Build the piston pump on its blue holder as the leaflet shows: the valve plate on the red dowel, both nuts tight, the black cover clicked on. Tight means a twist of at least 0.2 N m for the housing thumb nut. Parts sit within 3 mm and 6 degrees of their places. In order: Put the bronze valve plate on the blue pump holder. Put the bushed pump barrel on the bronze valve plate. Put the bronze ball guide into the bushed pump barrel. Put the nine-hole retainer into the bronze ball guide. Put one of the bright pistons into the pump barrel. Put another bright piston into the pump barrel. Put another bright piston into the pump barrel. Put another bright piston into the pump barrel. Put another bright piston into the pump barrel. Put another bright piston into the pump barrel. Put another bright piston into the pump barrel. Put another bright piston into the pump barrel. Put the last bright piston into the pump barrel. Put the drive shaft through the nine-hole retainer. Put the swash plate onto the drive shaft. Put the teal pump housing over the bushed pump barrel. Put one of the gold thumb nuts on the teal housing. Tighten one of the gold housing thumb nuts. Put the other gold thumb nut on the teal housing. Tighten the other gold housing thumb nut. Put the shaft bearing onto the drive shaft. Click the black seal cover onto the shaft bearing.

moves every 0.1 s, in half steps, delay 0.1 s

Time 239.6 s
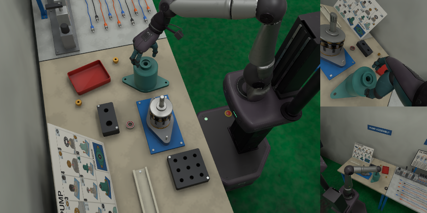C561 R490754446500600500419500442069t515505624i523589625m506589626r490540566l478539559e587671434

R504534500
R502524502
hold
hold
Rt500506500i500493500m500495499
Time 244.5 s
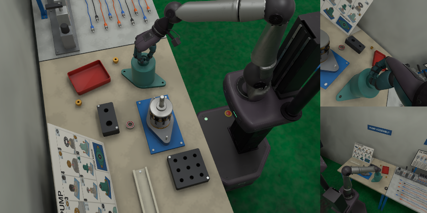C561 R490755446500600500405500468004t515539624i523558625m507557625r490540566l479539559e592670432

R500496502500498500500t500487500i500510500m500512500
R500490504500494500500t500474500i500521500m500520500
R499486506500484500500t500466500i500528501m500532500
R497490510500472500500i500523500m500524500
R495494513500460502500
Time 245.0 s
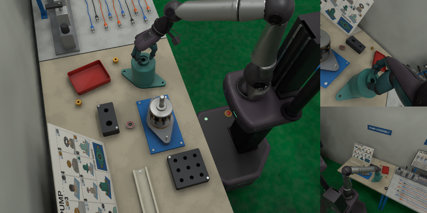C561 R490754447500600500407500465042t515518625i524575626m507574626r490540566l479539559e592670432

R495498515498454502500
R495500515498452500500
R493502515500454500500
R495502513500460500500
R497504510500470500500
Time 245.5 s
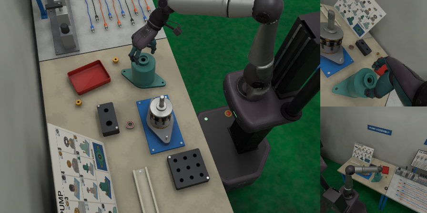C561 R489753449500600500422500438068t515505625i524588626m507588625r490540566l479539559e584671435

R499502508500480500500
R500502504
hold
hold
hold
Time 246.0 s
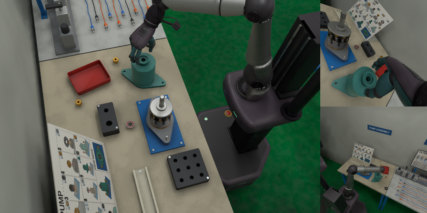C561 R488754451500600500431500427068t515505625i524588626m507588625r490540566l479539559e579673437

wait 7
R502512502
R502526502
R502536502
R502534502
R502524500
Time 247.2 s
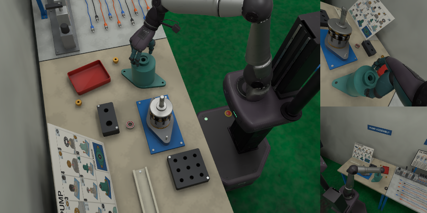C561 R488758451500600500431500427068t515505625i524588626m507588625r490540566l479539559e578673437

hold
hold
Rt500504500i500496500m500495500
hold
Rt500504500i500496500m500495500
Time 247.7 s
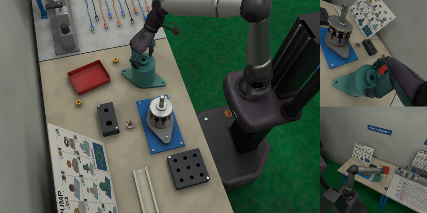C561 R488760451500600500431500427064t515507625i524586626m507586626r490540566l479539559e577674438

Rt500504500i500496500m500495500
Rt500504500i500496500m500495500
Rt500504500i500495500m500495500
Rt500504500i500495500m500495500
Rt500504500i500495500m500495500
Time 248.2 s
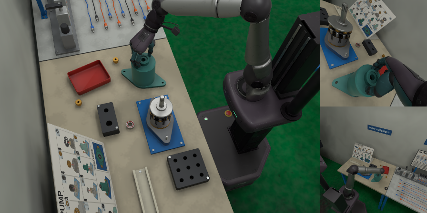C561 R488760451500600500431500427051t515513625i524579626m506578626r490540566l479539559e577674438

Rt500504500i500494500m500499500
Rt500504500i500498500
Rt500504499i500497499m500496499
Rt501516497i499491498m500490497r500500498l500501498
Rt502527494i498485497m499485496r500500497l501500497
Rt502531492i498483497m499484495l501500497
Rt502531492m499483495r500500497l501500497
Ri499483496r500500497
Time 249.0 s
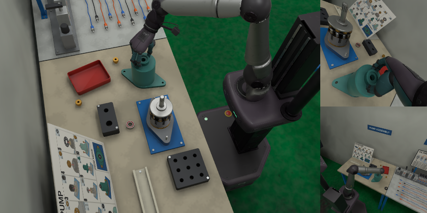C561 R488761451500600500431500427042t515518624i524575625m506575625r490540563l479539557e577674438

Rl500500498
Rt502531491i498483496r500500497l500500498
hold
Rr500501497l500501498
hold
R502496502
